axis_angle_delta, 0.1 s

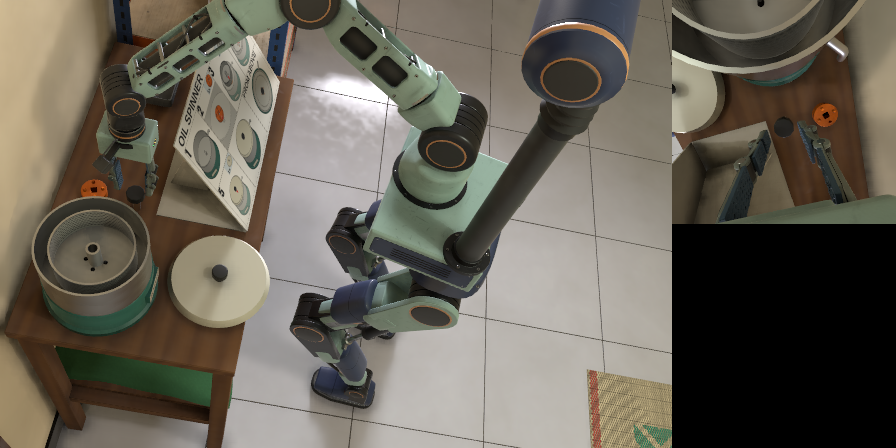R 568 190 101, 0 0 -100, 98 20 0, 50. Base. Camera 122 874 1375, 3 -52 -86, -93 -33 17

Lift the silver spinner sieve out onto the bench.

position: 0.1 0.7 4.8; rotation: 0.00 0.02 -1.00 12.9; gripper: 4.8
base: 0.0 0.0 0.0
